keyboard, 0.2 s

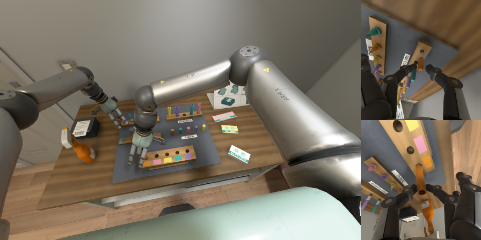R -177 554 277, -27 96 -3, -17 -7 -98, 13, tips 0 -15 144, 23 79 144, 0 15 146, -23 79 144. L -363 600 518, 25 96 10, -50 4 87, 18, tips 0 19 145, 23 -102 129, 0 -16 147, -23 -102 129. Base. Camera 713, 0 78 63, 100 0 0

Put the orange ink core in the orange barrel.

R> f6 s1 e4 x13 L> f2 s1 x8 thumb 0 -2 0 middle 0 3 0
